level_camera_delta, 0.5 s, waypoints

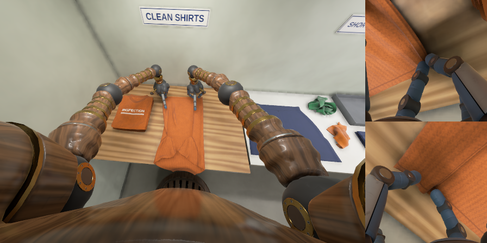R 122 852 745, 16 99 4, -98 16 9, 30, tips 0 -25 179, 146 0 157, 0 24 179, -146 0 157. L -166 863 757, 9 100 1, -98 9 -15, 0, tips 0 12 182, 129 0 171, 0 -6 182, -116 0 177. Base. Head 5 60. Camera 1698, 0 87 49, 100 0 0

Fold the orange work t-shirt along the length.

R500455481499503503507t500497500i499500501m500504500r501500500 L501500500t500469480i500500500m500542471r500500500 B500500500
